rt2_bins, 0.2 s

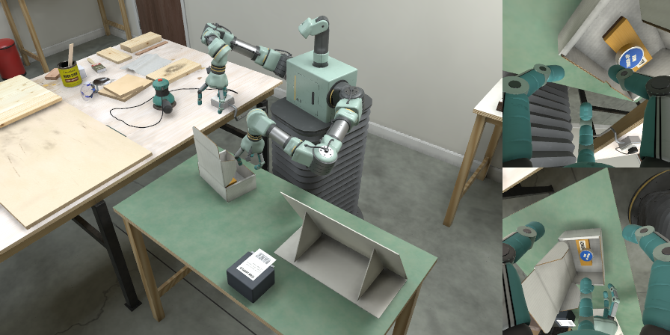R 467 -177 281, 17 -6 -98, -76 62 -17, 101, tips 0 -63 148, 48 28 148, -49 28 148. L 475 79 127, 1 -27 -96, 95 -30 10, 60, tips 0 38 147, 33 -19 146, -33 -19 147. Base. Camera 1279 1291 1236, -44 -65 -62, -81 58 -4

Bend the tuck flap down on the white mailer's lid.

0 148 156 140 120 116 154 74 128 127 128 132 131 128 124 131 128 132 145 123 110 121 115 144 128 128 128 128 128 128 128 128 128 128 128 128
